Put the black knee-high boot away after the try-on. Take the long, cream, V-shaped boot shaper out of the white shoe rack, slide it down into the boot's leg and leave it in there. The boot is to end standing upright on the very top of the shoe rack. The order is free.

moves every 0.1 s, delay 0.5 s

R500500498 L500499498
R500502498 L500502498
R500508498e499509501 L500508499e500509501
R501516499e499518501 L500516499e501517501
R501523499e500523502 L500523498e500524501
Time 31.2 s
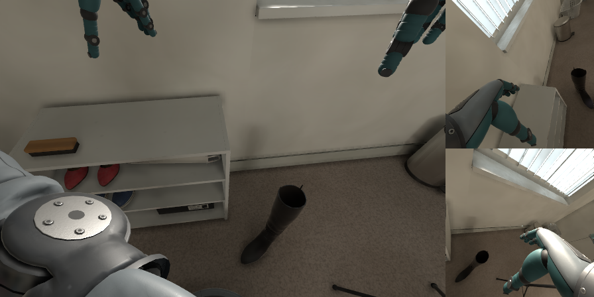C550 R554528315500600500563500578096t515488623i521606624m504606625r487607622l472604602e572508244 L456539349500600500438500422096t515512623i521394624m504394625r487393622l472396602e408535295

R500525499e501523501 L500526498e499526501
R500523498e501522501 L500523498e500524501
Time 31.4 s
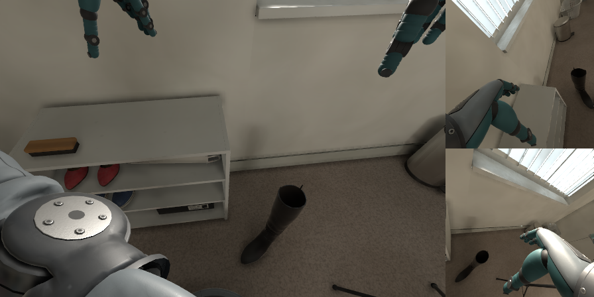C550 R554528315500600500562500578096t515488623i521606624m504606625r487607622l472604602e572508244 L456539349500600500438500422096t515512623i521394624m504394625r487393622l472396602e408535295

R500520498e500521501 L500520498e500521501
R500519498e499520501 L500518498e501519501
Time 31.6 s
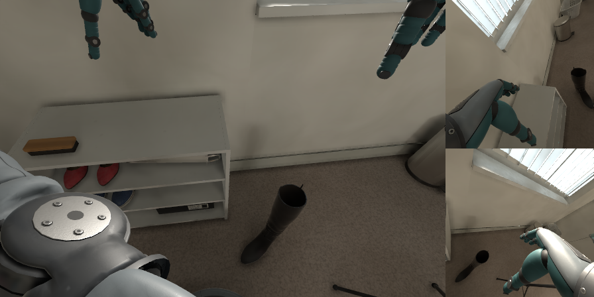C550 R554529315500600500563500578096t515488623i521606624m504606625r487607622l472604602e573507244 L456539349500600500438500422096t515512623i521394624m504394625r487393622l472396602e408535296

R500519498e498520501 L500518499e501519501
R500517498e497520501 L500517499e501518501
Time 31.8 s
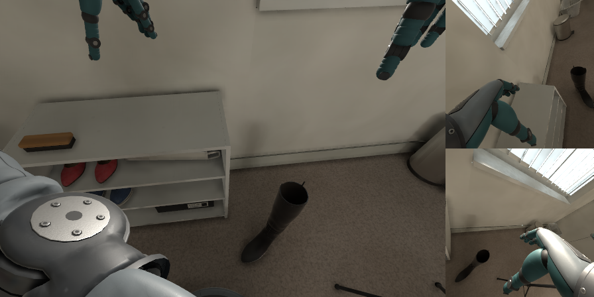C550 R554530316500600500562500578096t515488623i521606624m504606625r487607622l472604602e573507244 L456540349500600500438500422096t515512623i521394624m504394625r487393622l472396602e408535295

R500511499e495516502 L501512498e502513500
hold
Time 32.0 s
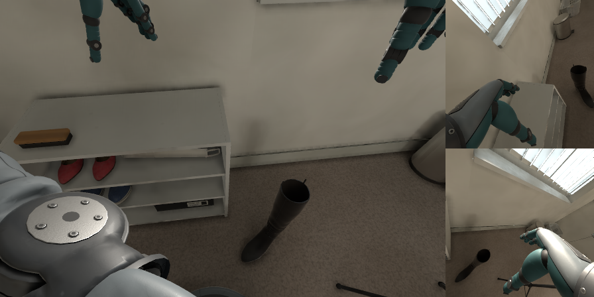C550 R554530315500600500562500578096t515488623i521606624m504606625r487607622l472604602e573507244 L456541349500600500438500422096t515512623i521394624m504394625r487393622l472396602e408536295

L500500499
R500500498
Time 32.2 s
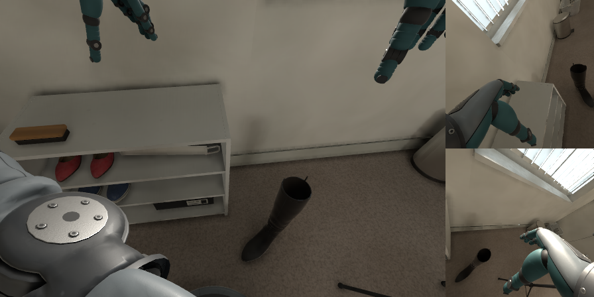C550 R554530315500600500562500578096t515488623i521606624m504606625r487607622l472604602e573507244 L456541349500600500438500422096t515512623i521394624m504394625r487393622l472396602e408536296

hold
hold
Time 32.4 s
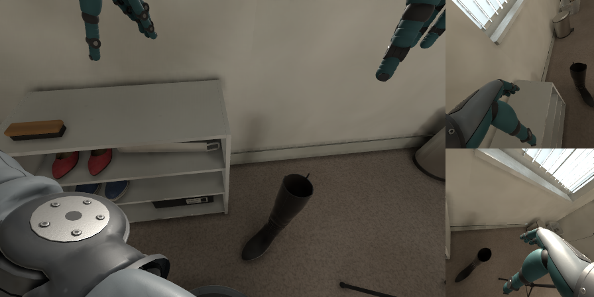C550 R554529315500600500563500578096t515488623i521606624m504606625r487607622l472604602e573507244 L456540349500600500438500422096t515512623i521394624m504394625r487393622l472396602e408535296

hold
Le502506506
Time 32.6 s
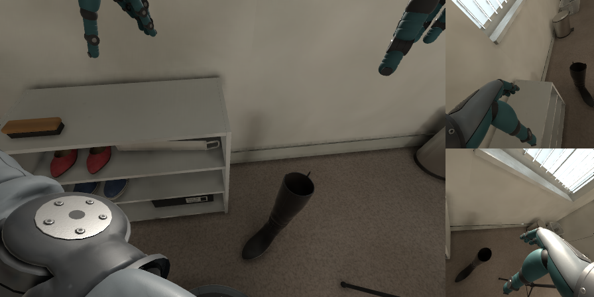C550 R554528315500600500563500578096t515488623i521606624m504606625r487607622l472604602e572508244 L456539349500600500438500422096t515512623i521394624m504394625r487393622l472396602e408535295

Le504511511
R501501499 L501500498t500498501i500502501m500502500r500502500l500501501e505511512
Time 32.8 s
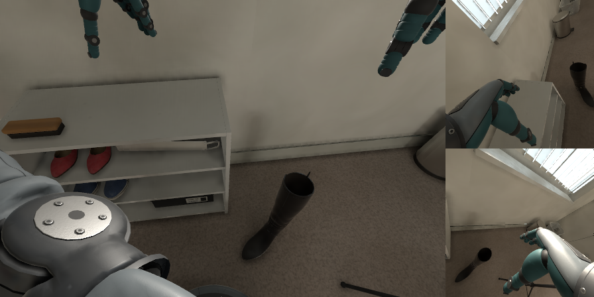C550 R554528315500600500562500578096t515488623i521606624m504606625r487607622l472604602e572508244 L456539349500600500438500422096t515512623i521394624m504394625r487393622l472396602e408535295

R508510497501497500500 L508508499501498502500t500493501i500507501m500508500r500508500l500505503e501507504
R516521495503494499500 L517519499501495503500t500489501i500511501m500512500r500512500l500508504e497497494
R523530494504491499500 L525527499501494504500t500487500i500513500m500512500r500512500l501508504e497496494
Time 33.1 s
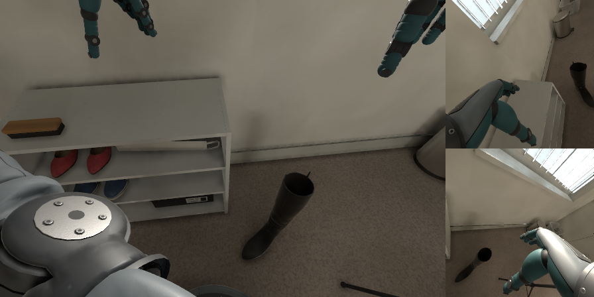C550 R554528315500600500562500578096t515488623i521606624m504606625r487607622l472604602e572508244 L456539349500600500438500422096t515512623i521394624m504394625r487393622l472396602e408535295

R525535493504489499500 L528532499501493504500t500488500i500511500m500512500r500512500l501508504
R527539492505489499500 L530536499502492504500t500488500i500511500m500512500r500512500l500507503
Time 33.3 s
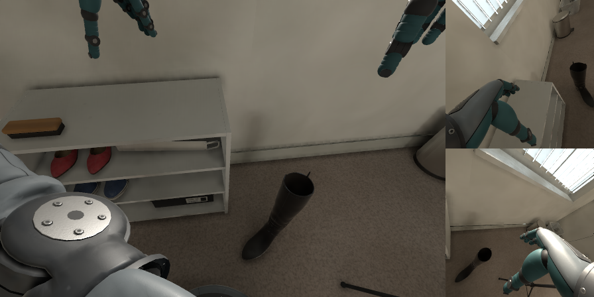C550 R554528315500600500563500578096t515488623i521606624m504606625r487607622l472604602e572508244 L456539349500600500438500422096t515512623i521394624m504394625r487393622l472396602e409538298

R528541491505488499500 L530539498502491504500t500486500i500512500m500512500r500512500l500509502
R528541490506488498500 L529540497502491504500t500487500i500512500m500512500r500512500l500512501e514523525
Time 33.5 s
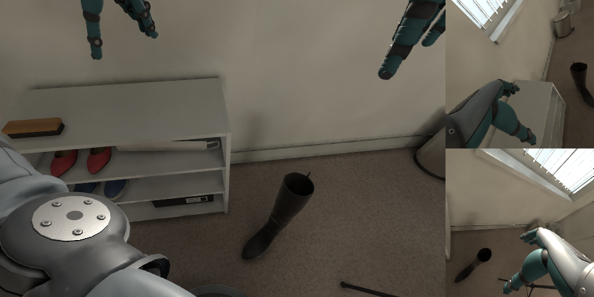C550 R555530315500600500561500579096t515488623i521606624m504606625r487607622l472604602e575509243 L458541349499600500439500421096t515509624i521397625m504396625r488396622l472397603e410539299

R528541490506488498500 L528541496503492503500t500498500i500501500m500501500r500506500e522539533
R528542490506489499500 L527541496504492503500t501485498i500507499m500504499r500505500l500508500e525543531
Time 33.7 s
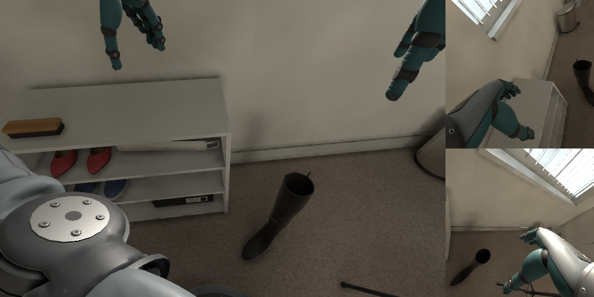C550 R560537314501600503556497583096t515488623i521606624m504606625r487607622l472604602e582513240 L463547349496600501442498418080t515501624i521406625m504405625r488405622l472403606e409538297

R528543489506489498500 L526542495504491503500t500499500i500504500m500504500r500503500l500501500e527538525
R527542488506489498500 L525542494504491502500t500497500m500505500r500504500l500504500e526534519
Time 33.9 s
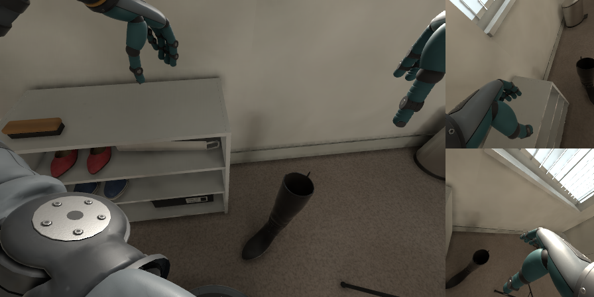C550 R566545313502600507548493587096t515488623i521606624m504606625r487607622l472604602e590520235 L469555349492600501448497415066t515494624i521413625m504412625r488412622l472408608e409539299

R526542488506489498500 L522544493504492502500i500500501m500501500
R523540488506490498500 L520545493505492502500t501483497i500508499m500503499r500501500
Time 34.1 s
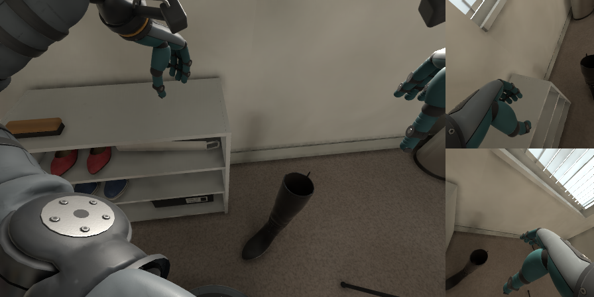C550 R572555311502599512540489591096t515488623i521606624m504606625r487607622l472604602e597528228 L475564349489599502454497411050t515485624i521421625m504420625r488420622l473415609e412543304

R521536489506492498500 L519545492507492501500t499500500i500501500m500502500
R517530490505493498500 L515546491508493500500
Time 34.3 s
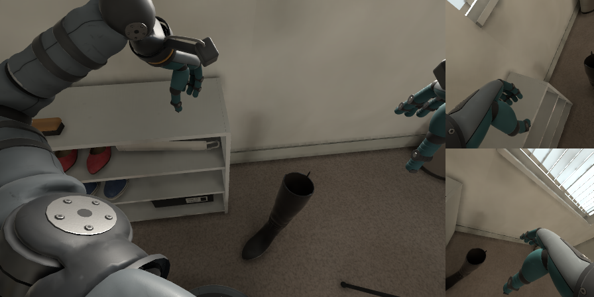C550 R578564310502599516531484594096t515488623i521606624m504606625r487607622l472604602e601535220 L481573348487599504459498409047t515483624i521421625m504420625r488423622l472420609e418552311

R513524492504495498500 L511547490509493499500t499509501
R507514495502497499500 L504548490511493497500
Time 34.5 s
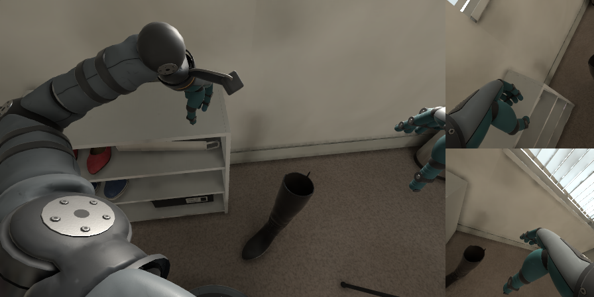C550 R584573307502598521523479595096t515488623i521606624m504606625r487607622l472604602e604543212 L487583347485599506466500406039t515480624i521426625m504425625r488425622l472421609e423560315

L497548491513493496500
L488545495514495494500
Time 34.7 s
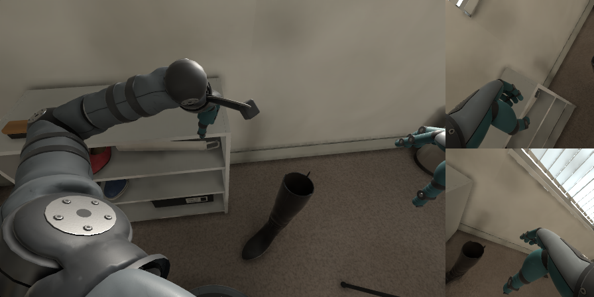C550 R590582305502597525515475596096t515488623i521606624m504606625r487607622l472604602e605548205 L491593346483598508472503404036t516477624i521427626m504425625r488426622l472424609e428567317

L482541501515496493500
L476537506516497493500
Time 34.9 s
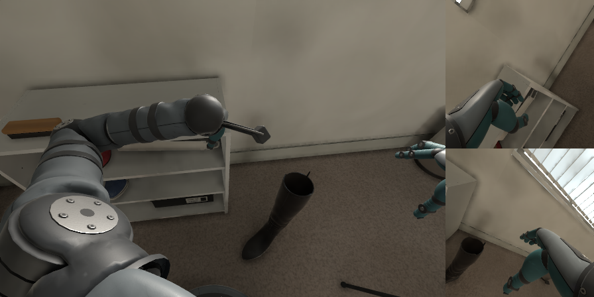C550 R593590303502596529509471595096t515488623i521606624m504606625r487607622l472604602e604552200 L495603344482597513477509403033t515476624i521428625m504427625r488426622l472424609e432574317

R500500500 L473533511516498493500
L472528515514499493500
